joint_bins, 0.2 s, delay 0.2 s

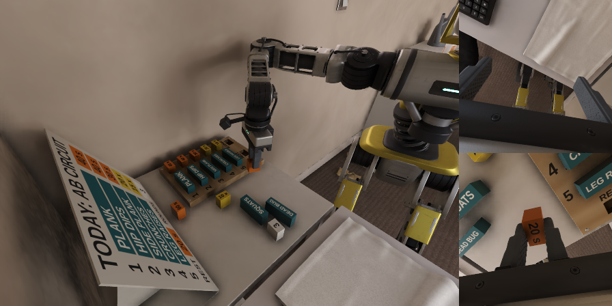R joints 60 92 -65 120 -92 85 70, 323 -399 94, 0 0 -100, -66 -75 0, 23. L joints 122 28 -102 81 -63 98 -128, 472 133 308, 0 0 -100, 0 -100 0, 110. Torso joints 310. Base. Camera 801 -174 521, -67 -44 -60, -55 84 0

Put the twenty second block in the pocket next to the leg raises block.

144 145 105 132 129 121 45 0 127 128 128 129 128 127 128 255 130 128 128 128
